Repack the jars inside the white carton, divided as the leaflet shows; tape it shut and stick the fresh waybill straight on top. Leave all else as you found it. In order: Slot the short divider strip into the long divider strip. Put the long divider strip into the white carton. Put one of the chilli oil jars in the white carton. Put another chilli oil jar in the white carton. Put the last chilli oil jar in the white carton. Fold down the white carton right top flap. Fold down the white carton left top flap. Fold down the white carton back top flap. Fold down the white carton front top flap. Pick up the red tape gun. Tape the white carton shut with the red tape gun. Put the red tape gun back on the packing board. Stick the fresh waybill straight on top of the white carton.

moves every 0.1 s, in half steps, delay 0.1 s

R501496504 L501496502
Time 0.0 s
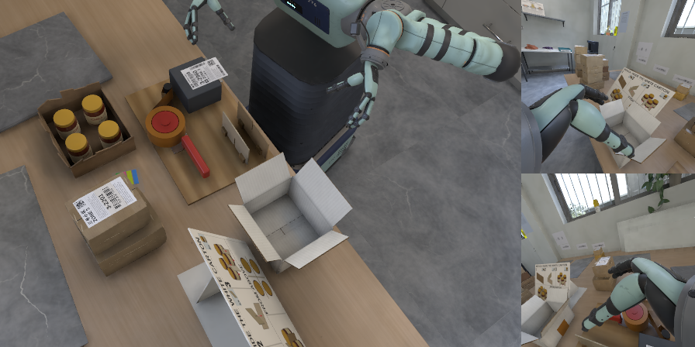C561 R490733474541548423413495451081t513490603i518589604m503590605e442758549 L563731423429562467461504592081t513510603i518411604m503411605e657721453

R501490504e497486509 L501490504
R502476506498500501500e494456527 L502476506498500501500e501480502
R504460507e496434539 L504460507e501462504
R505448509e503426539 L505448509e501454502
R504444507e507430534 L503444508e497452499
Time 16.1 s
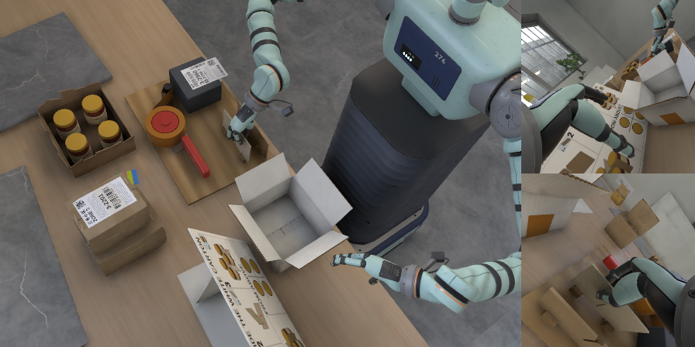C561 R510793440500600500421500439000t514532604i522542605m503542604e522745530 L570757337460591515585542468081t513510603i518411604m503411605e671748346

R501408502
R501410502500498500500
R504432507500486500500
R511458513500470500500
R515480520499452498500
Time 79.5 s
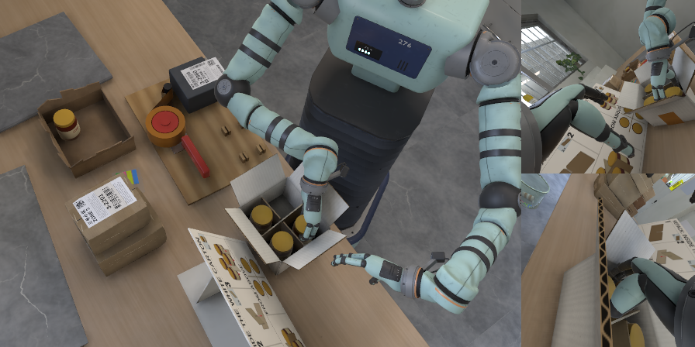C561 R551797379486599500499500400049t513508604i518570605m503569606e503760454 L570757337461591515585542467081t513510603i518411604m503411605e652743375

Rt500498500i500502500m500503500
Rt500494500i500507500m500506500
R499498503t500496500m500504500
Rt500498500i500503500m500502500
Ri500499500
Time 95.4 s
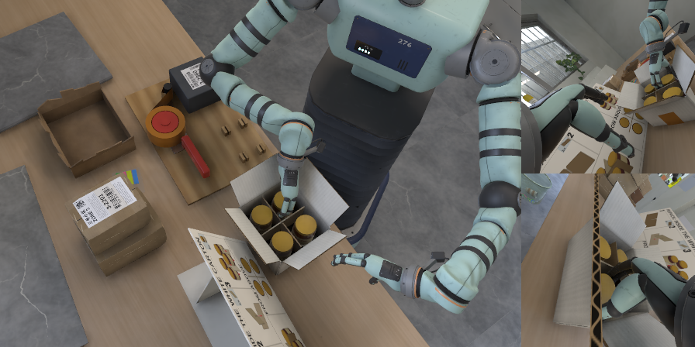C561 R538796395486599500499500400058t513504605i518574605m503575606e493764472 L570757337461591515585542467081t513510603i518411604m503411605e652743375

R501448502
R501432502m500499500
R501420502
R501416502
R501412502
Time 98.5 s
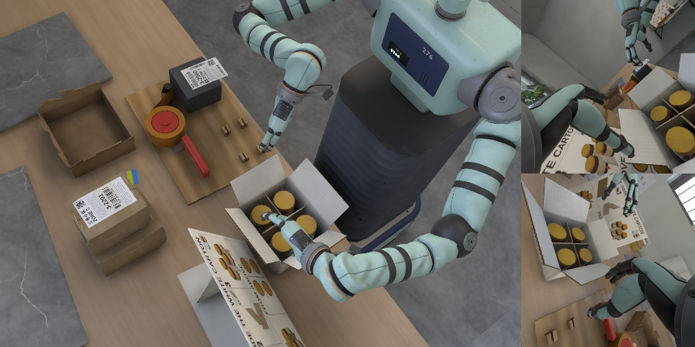C561 R529764422487599507455500411057t513504605i518574605m503574605e514748502 L531757356472591531561542433081t513510603i518411604m503411605e621743353

hold
R494500506487486498500t500502500i500497500m500497501 L518506503491502492500t500497501i500503501m500503500
R489502510476474497500t500503500i500495500m500495501 L537518502480506484500t500495501i500505501m500505500
R485504513472470499500t500503500m500495500 L542520505477508480500m500505500
R484504514470468498500t500504500i500495500m500495500 L542518505477508480500t500496501i500503501m500502500
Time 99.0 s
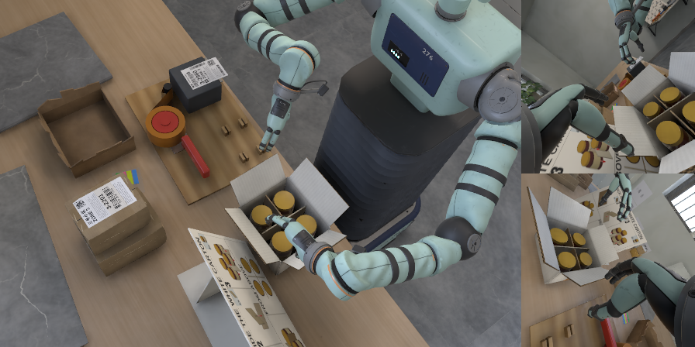C561 R527765422489599497463493407054t513506605i518572605m503572606e515753509 L535760356478594525562533429081t513508604i518414605m503413605e624743351

R481506513468466498500i500495500m500495500 L541520503477506480500t500488502i500508501m500505500
R481508513468464498500t500504500i500495500m500495500 L540522501477506480500t500497500i500502500m500501500
R482510510467464496500t500504500i500495500m500495500 L536526501480506484500t500492501i500505500m500503500
R484512508467466496500t500504500i500495500m500495500 L530528502485506486500t500505499i500496499m500499500
R487516504472470497500t500504500i500495500m500495500 L520530502491504491500
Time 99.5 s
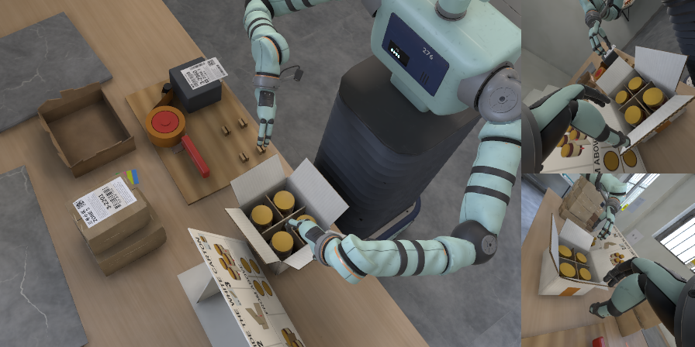C561 R523767424497594466495466406042t513510605i518564605m503564605e523761529 L546767355495600504561506421068t513499605i518420606m503417605e630740348

R490518501478472497500t500504500i500495500m500495500 L507530502496502495500
R493520498483476499500t500505500i500494500m500494500 L503518501
R496522495487480498500t500505500i500494500m500494500e512518492
R503528491489480499500t500505500i500494500m500494500
R506534487491478499500t500506500i500494500m500494500
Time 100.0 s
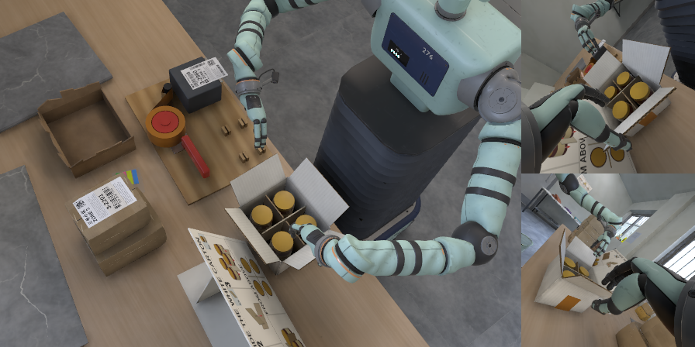C561 R521773423512585448517447417026t513517605i518555606m503555606e527765533 L549774355500600500559500419074t513504605i518417605m503417605e631742349

R508538485493478498500t500506500i500494500m500494500
R508538485494480500500t500506500i500494500m500494500
R505522490496488499500t500506500i500494500m500494500
Rt500506500i500494500m500494500
Rt500506500i500494500m500494500
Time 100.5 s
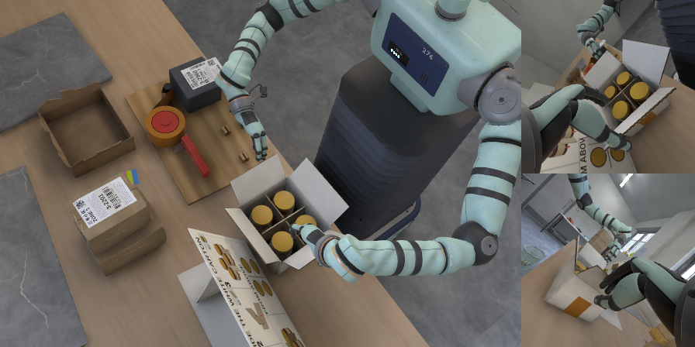C561 R522782420521582446529442424011t513524605i518548606m503547606e530769527 L549774355500600500559500419074t513504605i518417605m503417605e631742349

Rt500506499
Rt500506499i500497499 L501500502
R504500499t500506499 L501518502
R507500496t500504500 L499536503
R513490487t500505500 L499538503
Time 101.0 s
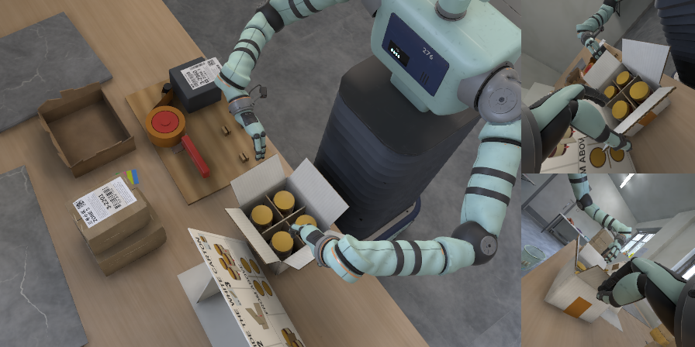C561 R522782419521582446529442424000t513532604i518541605m503542606e530769527 L549775355500600500559500420074t513504605i518417605m503417605e631743349

R518478479t500502499i500499500m500499499 L499528504
R524472471t500505498 L497506511
R530472465t501504498 L490484520
R533480459t501505499i500498499 L482472529
R534488457 L476472535
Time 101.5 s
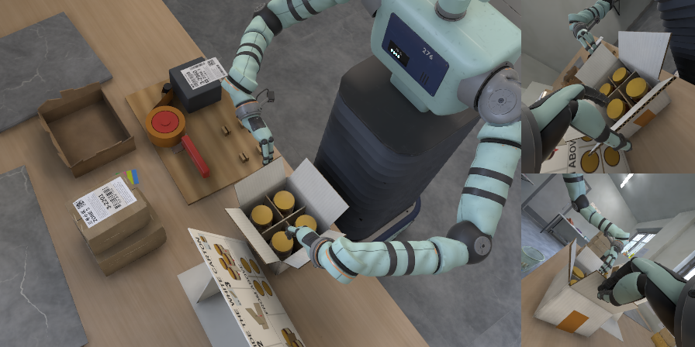C561 R527778413521582446529442424000t512533604i518541605m503540605e528768522 L547780358500600500559500419075t513504605i518417605m503417605e629746351

R533494459 L470478542
R533498461 L467484547
R530506465 L469490546
R527514468 L472498541
R525520473 L477506537
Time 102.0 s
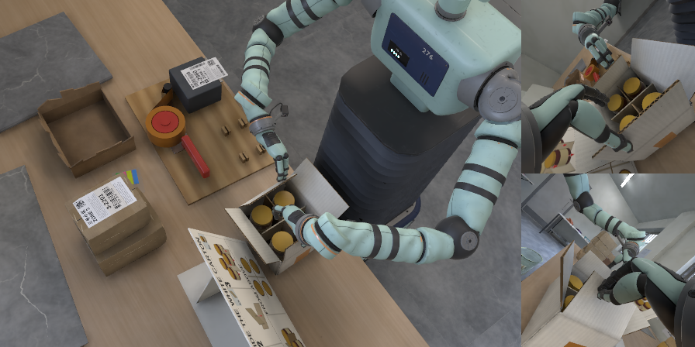C561 R536777401521582446529442424000t512533605i518540604m503541605e528769512 L539776369500600500559500420076t513506604i518417605m503417605e622744353

R521524476 L479512532t499497500
R517524482t501504498 L484520527
R513526487t502510496i499496498m500498499 L485526526t500494501i500494499
R506518492500500500500t504521490i498487494m501494496 L487532519t502493502i500493499
Rt505530483i497480489m501490494 L493532511t503493502
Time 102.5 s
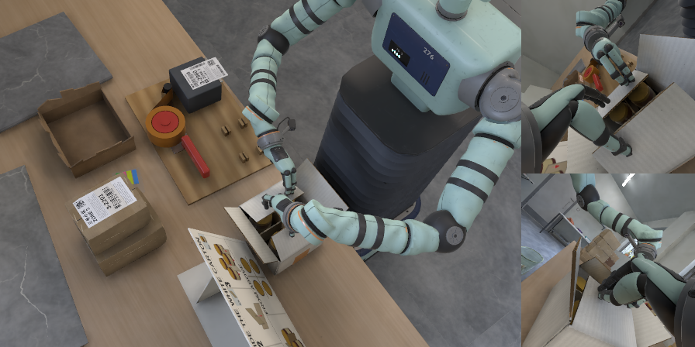C561 R540783395521582446529442424000t511534604i518541605m503541605e532772507 L533780376500600500559500419077t510508603i518419606m503418605e616747357

Rt505529483 L499530504
R503498501t506527485 L504524501t502495501i500501500
Rt506525485 L506520498i500501500
Rt505522487i498485491m501491495 L504518499
Rt503514492i499490495m500494497 L504512499t503500501
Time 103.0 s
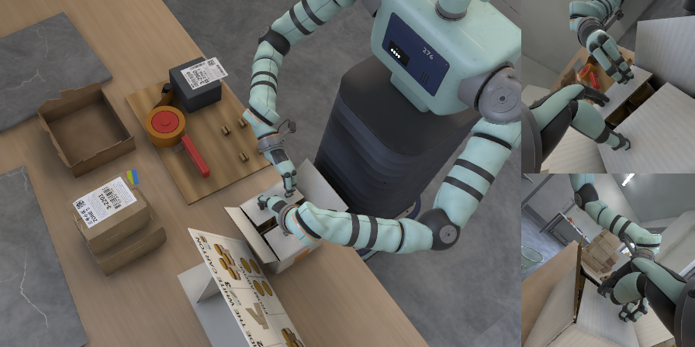C561 R541784395521582446530442424000t511540602i518538604m504540604e532773506 L532787378500600500559500419072t512501605i518417605m503417605e616750359

Rt502507496i500496498m500497499 Lt503501500
Rt502498500i502501501m501501501 Lt503502500
Rt501497500i503503501 Lt503503499
R500494506
R485482537 Lt502503499m500499501
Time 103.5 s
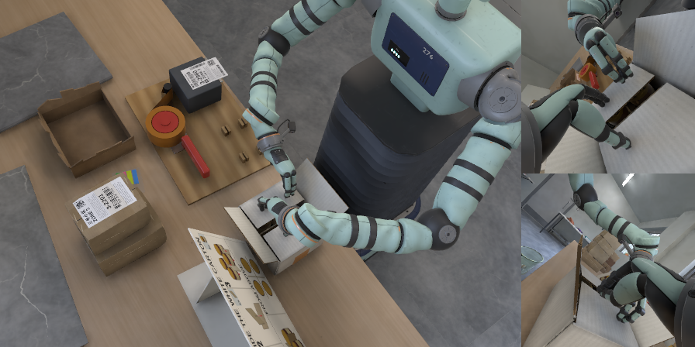C561 R540784395521582446529442424000t511537602i519540605m503541605e532773507 L532788378500600500559500419072t513502605i518417605m503417605e616751359

R469468572t500499500 Lt502503499
R470464586503500501500
R484470585504502501500e489482575 Lt501503500
R517480577509504503500e500488570
R551492565515506506500i499499500e504490558 Lt500502500
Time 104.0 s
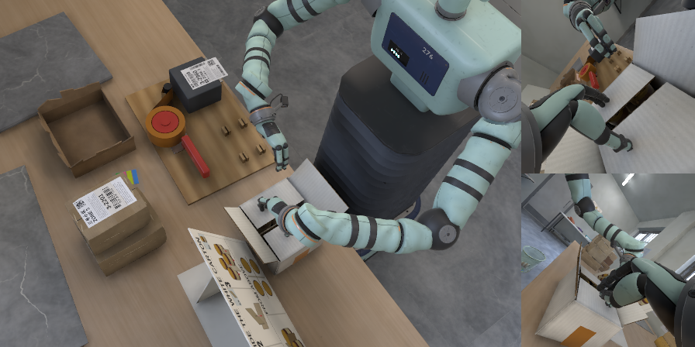C561 R535778413519583447529444422000t511536602i520541605m503541605e529769523 L532788378500600500559500419075t514504604i518417605m503418605e616751359

R568500551516508505500e509498539 Lt500501500
R571502535516508503500e515508518 Lm501498500
R564508508513504502500e518520490
R555514482507502502500t500501501 Lm501498500
R547516463 Lt500501500
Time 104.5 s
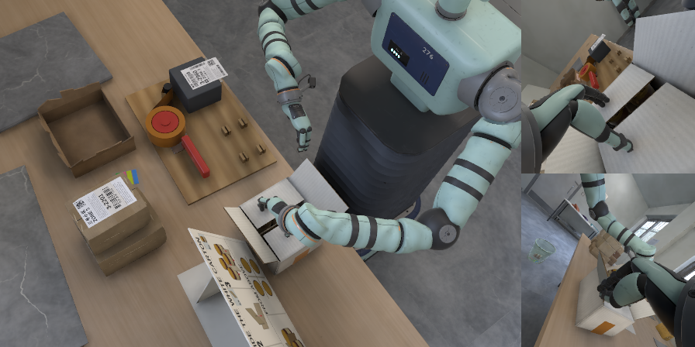C561 R550779424513590458525456414000t511536602i519541605m503541605e532770531 L532788378500600500559500420075t513505605i518417605m503417605e616751359

R536512456503500501500t500501500
R510494461
R482474466500500500500 Lt499500499
R464468468 Lt499501500m500499500
R455472467m500499500 Lt499496501i500503501m500502500
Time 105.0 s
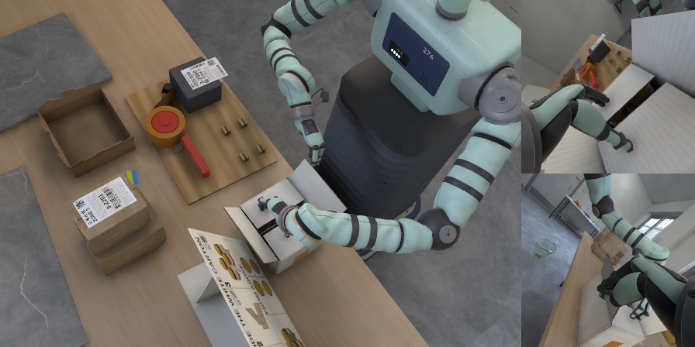C561 R555779414512591460525458413000t511536603i519541605m503541605e533774519 L532788378500600500559500420075t513505605i518417605m504417605e616751360

R452482463 Lt500491502i500506501m500503500
R449490462i499498499e483482468
R450502464 Lt500490501i500505500m500504500
R453516467
R461530471 Lt500494500i500502500
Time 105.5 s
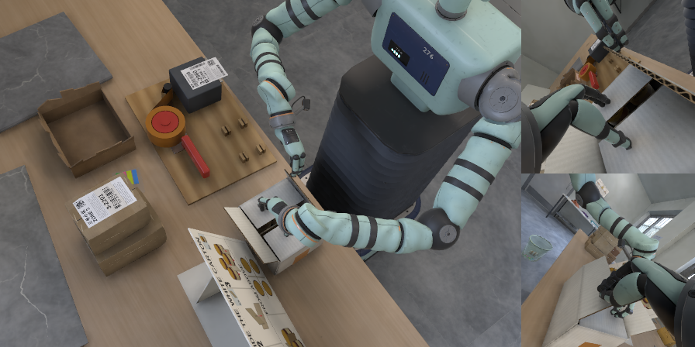C561 R541777403512591460526458413000t511536603i519541605m503540605e526767509 L532788378500600500559500420067t513499606i517422606m503418605e616751360

R467538477m500501500 Lt500498500i500500501m500501501
R478542486 Lt500500499i500498500m500499500
R491538492 Lt500502500i500497500
R497522499 Lt500503499i500497499m500498500
R501508502i500499500 Lt500504499
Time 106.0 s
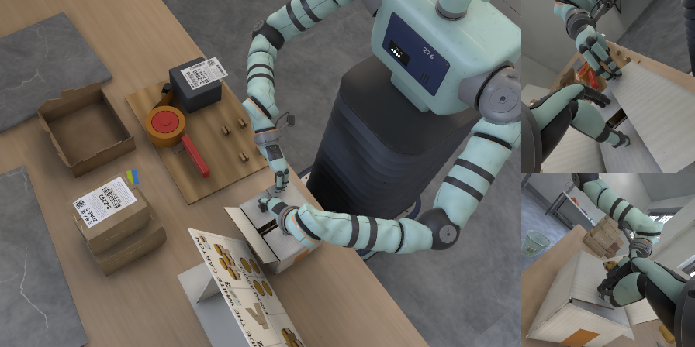C561 R535786398512591459525458413000t511536603i519541605m503540604e528769507 L532788378500600500559500419066t513499605i518421606m504420605e616751360

Rt501511495i499491496m500497498 Li500498499
Rt503522489i498483492m501493496
Rt505527484i496480489m501490494 L502494499t500502500m500498500
Rt505524486i496484491 L500458500t500503500i500498500m500497500
R503498501i498484491 L500424500500498500500m500498500
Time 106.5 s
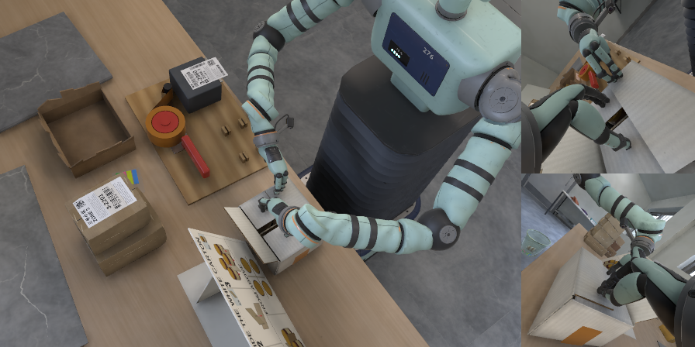C561 R534787399512591459525458413000t511540601i517536603m504541604e528769507 L532787378500600500559500420072t513503605i518418605m503418605e616749359

L496426499500486500500m500499500
Rt506524486i498485490m499490494 L489446497500470500500
L478462492500448500500
Rt504521488i499487492m499491495 L469474489500430500500e501494496
Rt503514493i500492496m499494497 L465482489500418500500e496498501
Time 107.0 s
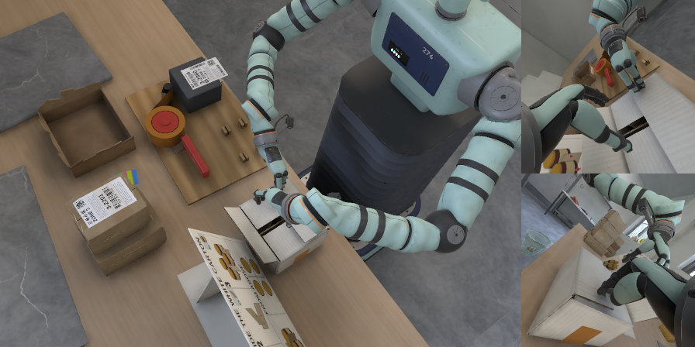C561 R535787398512591459525458413000t511541601i517536603m504541604e528769507 L529773377500600500576500436076t513505604i518417605m503417605e616743355

Rt501506497i501497499m499497499 L463490489500414500500
Rt501498500i503502501m499500501 L463492489498418501500
Rt501495500i504503501m500500501 L465494489498420501500
L465496489499422503500
Ri501503501 L467504490499426503500
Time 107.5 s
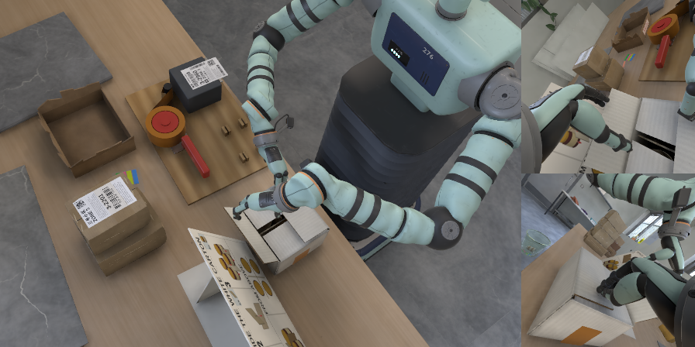C561 R534787398512591459525458413000t511539601i519538604m502542605e528769507 L519770373501600501600499507076t513505604i518417605m503417605e612741357

L477520495498448501500
L489534497498470501500
L498544501498486501500
L508542504
Rt499499501 L522514516
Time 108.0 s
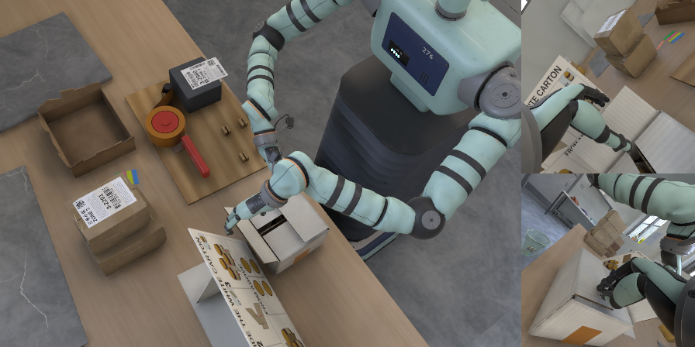C561 R535787399512591459525458413000t511537601i520541605m502542605e528769507 L513777372500600501588500548076t513505604i518417605m503417605e606743363

Rm501500500 L534482527
Ri499499500 L544472532
L550476536
L553486539i500502500
L553498539
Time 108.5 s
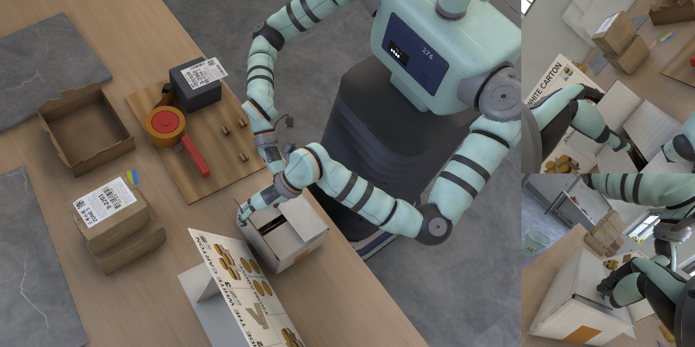C561 R534787399512591459525458413000t511537601i520541605m503542605e528769507 L524775379499600500588501548077t513505604i517415605m503417605e613747359

L548514537i501503500
L542530532i501503501m500501500
L530540521i501504501
Ri499499499 L515546512
L504546505500500500500i500505502m500502501
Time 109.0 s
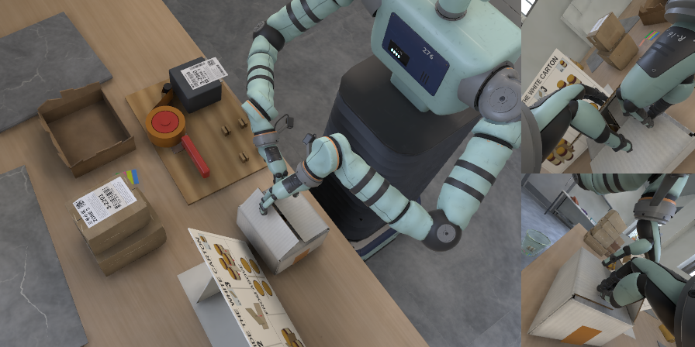C561 R534787399512591459525458413000t511537601i520541605m503542605e528769507 L535782387499600500588501548077t513505604i518416605m503416605e619753360

Ri499499499 L500538500498500501500
Ri500499500 L499524498i500502501m500502501
hold
Lt500499500i500499499
Ri499498499
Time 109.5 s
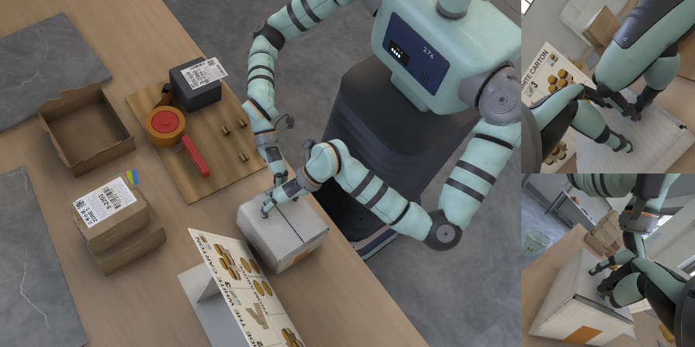C561 R535787399512591459525458413000t510537601i519541605m503542605e528769507 L535787387498600499588502548074t513505604i518420606m503418605e620755361

Li500498499m500499500
R499492504 Li500498499
R484464522t499493501i501504501m500506501 Lt500498501i500498500
R470438544502504499500t499481502i501516503m499515502 Lm500498501
R466440562507516502500t499474502i500525502m499523502e475472551
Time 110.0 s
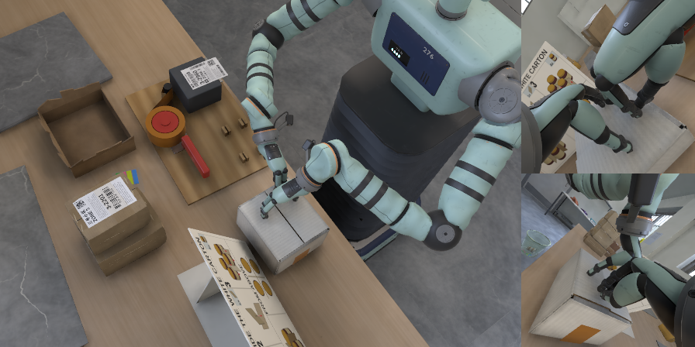C561 R532782402511591459525458413000t510534602i519542605m503545606e525765512 L535787387499600499588502548075t513506604i518417605m503418605e619755361

R465454573512528504500t501478501i500520501m500521500e482478561 Lt500497500
R466470581517542507500t501487500i499515498m501514498e490482565 Lm500497500
R465484585524552509500t502495500i499508498e498486562
R466490587526556508500
R466492587526558508500i499502500
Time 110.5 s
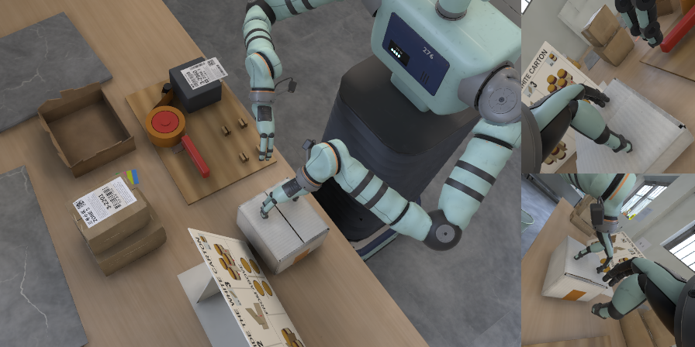C561 R522773424494596473494472404045t511510604i519567605m503568606e523761529 L535787387499600499588502548075t512505604i518417606m503418605e619755361

R466494587527558510500 Lm500497500
R466494587527558510500t501500501 Lt501497501
R463492586527558510500
R463492586527558510500t501500501e489480512 Lm501497500
R463494586527558510500
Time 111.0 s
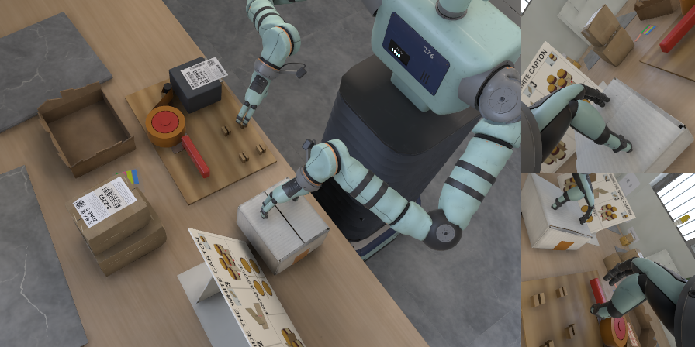C561 R513772447480598500449490414046t512510604i518568606m503569605e521755536 L535787387499600499588502548076t512505604i518417606m503417605e619755361

R464494588527558510500
R464494588528558509500 Lt501496501m500497501
R463494584527558510500e470432510
R460494583527556510500e458388514
R460492583526554508500e463372508
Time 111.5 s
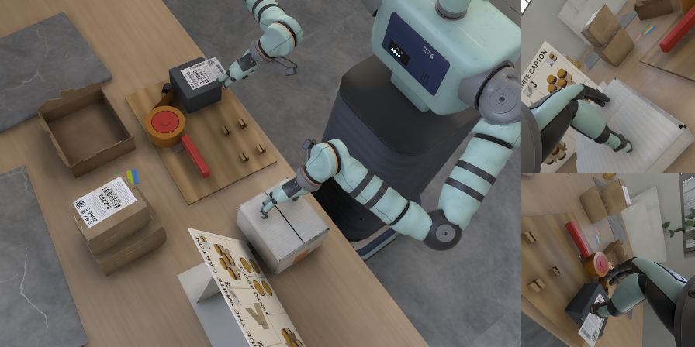C561 R503771471481592533413499451046t512510605i518568606m503569605e517745539 L535787387499600499588502548076t512505604i518417606m504417605e619755361

R474492555516536505500e480414503
Lm500497500
hold
hold
hold
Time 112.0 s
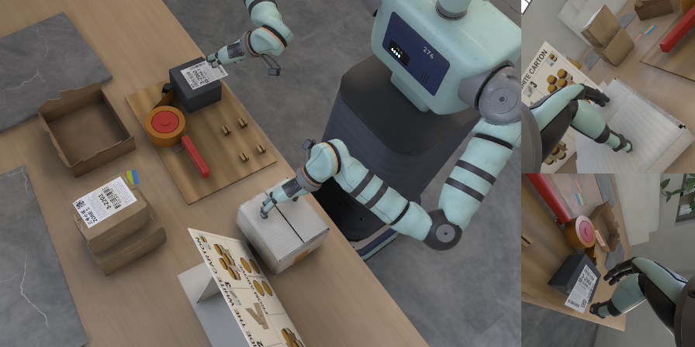C561 R498770483488587548403500475046t512510605i518568606m503569605e512727541 L535787387499600499588502548076t512505604i518417606m503416606e619755361

L499506498501500502500
R501498497
Lt502496501
Lm500498500
Lm500499499
R502498499 Lt502495501
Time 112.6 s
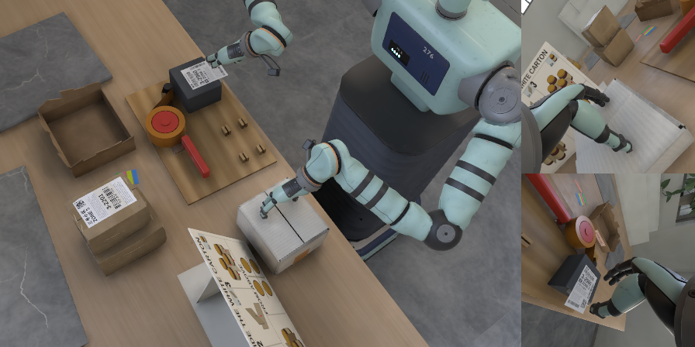C561 R498770483488587548403500475046t512510605i518568606m503569605e512727541 L535787387498600499588502548076t512505604i518417606m503416606e620755361

hold
B500500501
L498506501500502500500 B501499503
L497506503t502495501m500500501 B501498506
L496506506500504500500t502495501 B502497509
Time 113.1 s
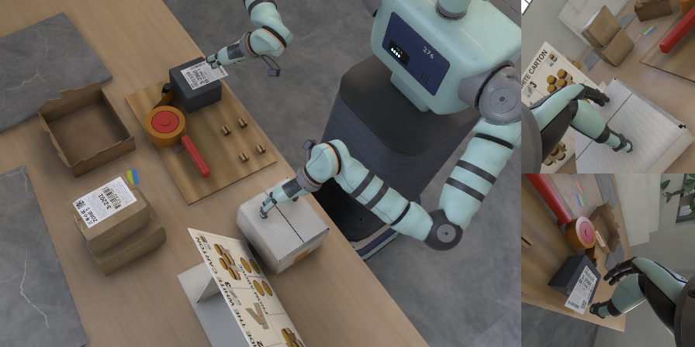C561 R498770482487587548403500474046t512510605i518568606m503569605e511727540 L535787387498600499588502547076t513505604i518417606m504416604e620755361

L495506510498504501500 B503496511
L494506513498504501500 B503495513
L492506513500506500500m500500501 B503494515
R502498499 L492506515500508500500 B504494517
L492506520500508500500t502494501m500500501 B504493519
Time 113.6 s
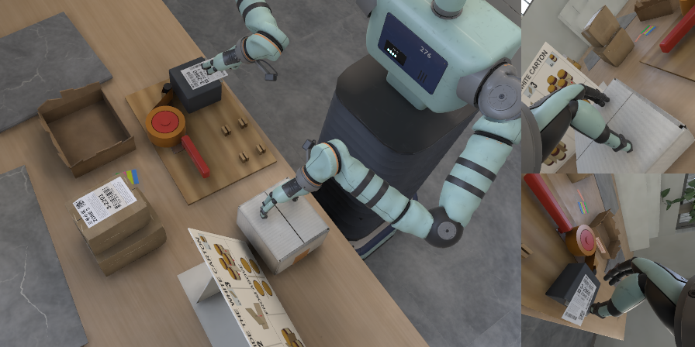C561 R494770476485587547405500469046t512510605i518568606m503569605e504727535 L535787387498600498588502547076t513505604i518417606m503416605e621755363

L492506520500508500500m500501501 B505492520
L491506522500508500500 B505492522
L489506523502508499500 B505492522
L491506522502510499500 B505492523
L491506522501510502500 B505492523
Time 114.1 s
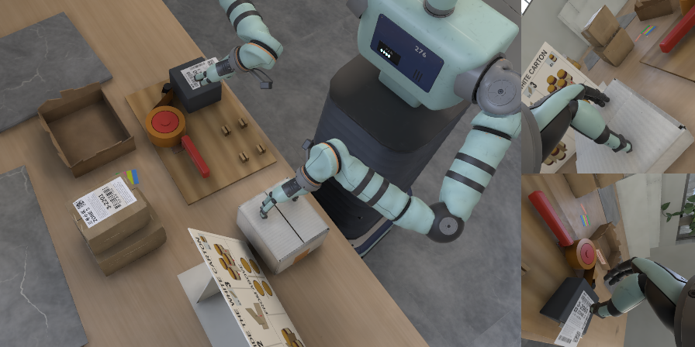C561 R490770468481587546407500462046t512510605i518568606m503569605e497727528 L534787387499600499588502547076t512505604i518417606m503416606e622755365

L491506522501508502500m501501500 B505492523
L491506522500508500500t502494501 B505492522
L492506520500510500500 B505492521
L492506520500508500500 B505493520
L492506520500508500500 B505494519
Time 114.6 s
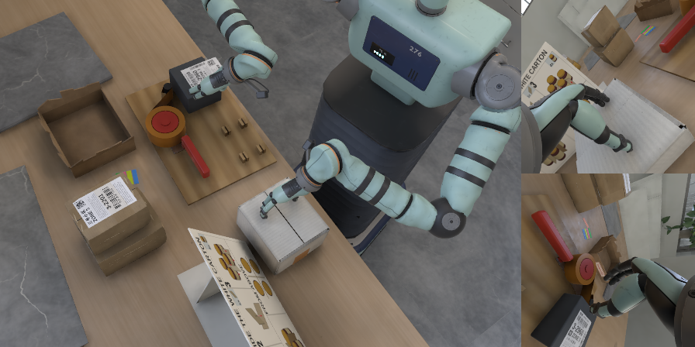C561 R486770458478587544411500455046t512510605i518568606m503569605e488727518 L534787387498600499588502547076t513505604i518417606m504416605e623756368

L493506517500508500500t502493501m500501500 B504494517
L494506513500506500500 B503494515
L496506512500504500500 B503495513
L495506510501504502500 B502496511
L496506508501504502500 B502497508
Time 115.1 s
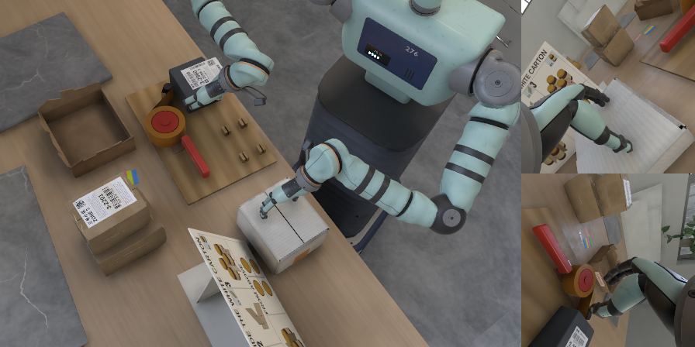C561 R484770450475587543414500449046t512510605i518568606m503569605e481727509 L534788387498600499588502547076t513506604i518417606m503417605e624756371

Lt502492502 B502498506
L499506503
Lm500501501
Lt502491502m500501501
hold
